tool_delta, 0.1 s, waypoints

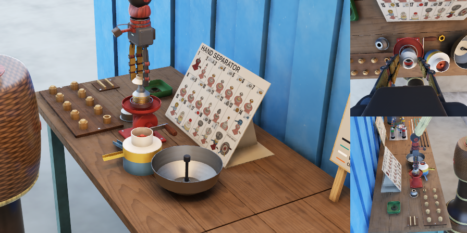R -106 742 1774, 0 100 -1, 48 0 -88, 56. Camera 956, 0 45 89, 100 -1 0

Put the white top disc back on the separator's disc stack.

R500500504500500500490
